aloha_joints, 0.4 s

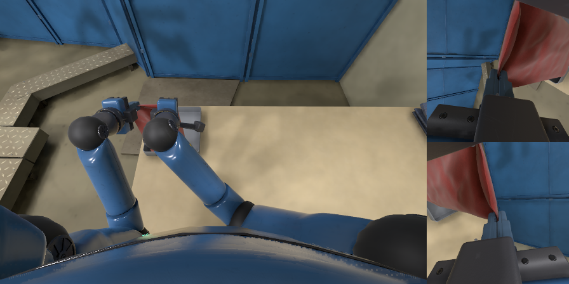R joints -53 21 115 -39 -91 -53, 511 131 1193, 83 7 -56, 56 -5 82, 5. L joints 13 1 144 16 -91 -95, 513 256 1192, 82 -9 -56, -57 -4 -82, 4. Torso joints 775. Base. Head 0 60. Camera 97 0 1684, 50 0 -87, 0 -100 0
[0.235, 0.025, 2.516, 0.280, -1.596, -1.664, 0.05, -0.932, 0.373, 2.003, -0.673, -1.596, -0.928, 0.05, 0.775, 0.000, 0.000, 0.000, 0.000, 1.049]

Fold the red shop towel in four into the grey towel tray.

[0.256, -0.058, 2.558, 0.299, -1.546, -1.689, 0.05, -0.973, 0.329, 2.034, -0.706, -1.601, -0.900, 0.06, 0.775, 0.000, 0.000, 0.000, -0.002, 1.049]
